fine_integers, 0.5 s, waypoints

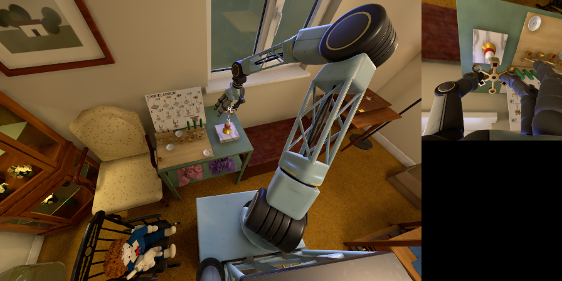R 740 -33 1059, 5 9 -99, -23 97 8, 33, tips 0 -30 176, 30 95 176, 0 27 178, -30 95 177. Base. Head -7 54. Camera 13 194 1740, 58 -7 -81, -13 -99 0
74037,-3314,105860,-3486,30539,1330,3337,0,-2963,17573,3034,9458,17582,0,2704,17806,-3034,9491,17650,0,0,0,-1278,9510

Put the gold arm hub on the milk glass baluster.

73941,-3570,102963,-3480,30595,1486,1826,0,-2174,17373,3034,9533,17589,0,1697,17507,-3034,9482,17657,2,0,1,-1277,9508
